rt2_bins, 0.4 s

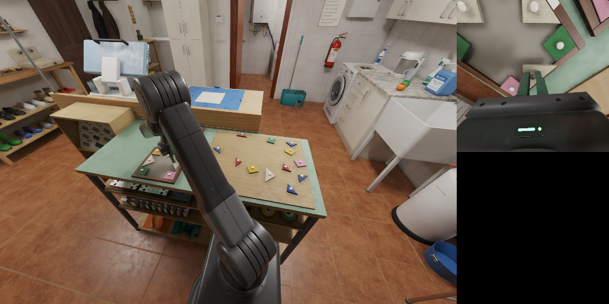R 462 421 54, 0 0 -100, 77 -64 0, 12. Base. Head 11 42. Camera -87 19 666, 73 14 -67, 20 -98 0

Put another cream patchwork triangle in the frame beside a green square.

0 129 128 120 128 128 128 255 128 128 128 128 128
